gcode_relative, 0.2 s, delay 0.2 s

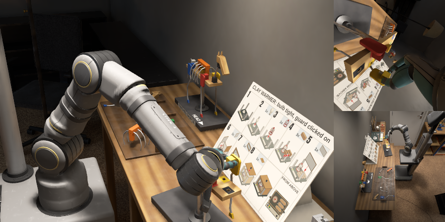R 444 -201 241, 91 18 -38, -19 98 0, 5, tips 13 27 104, 13 51 105, 6 38 53. Base. Camera 43 -902 761, 29 85 -44, 95 -32 0

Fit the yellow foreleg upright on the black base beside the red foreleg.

G91 G1 X-3.6 Y-1.0 Z-3.8 A0.0 B0.0 C0.0 S0.0
